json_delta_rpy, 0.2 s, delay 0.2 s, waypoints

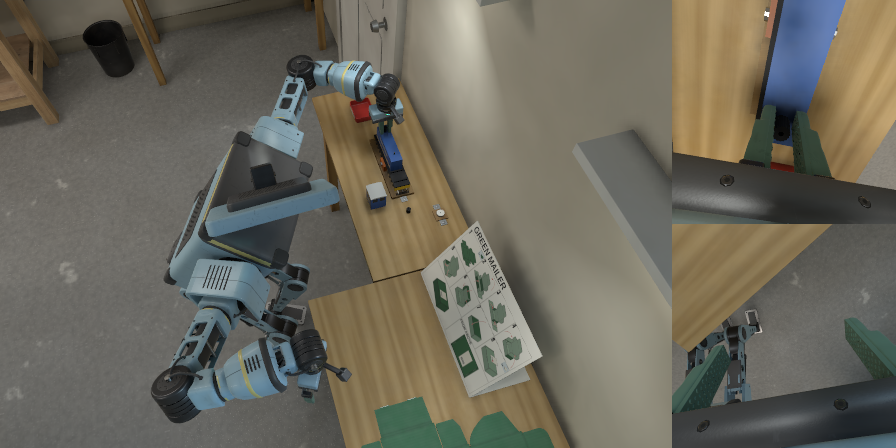R 350 -421 269, 0 0 -100, 0 -100 0, 110. L 385 532 122, 1 1 -100, -89 -46 -1, 18. Base. Camera 535 -773 1645, -14 50 -86, 98 20 -4

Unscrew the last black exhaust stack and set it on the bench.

{"right": {"position": {"x": -1.7, "y": 0.0, "z": 0.5}, "rotation": {"roll": -0.1, "pitch": -0.1, "yaw": -0.1}}, "left": {"position": {"x": -2.0, "y": 9.8, "z": 0.0}, "rotation": {"roll": -0.1, "pitch": -0.1, "yaw": 0.1}, "grip": 0.15}, "base": {"forward": 0.2, "left": 0.4, "turn_left": 0.0}}
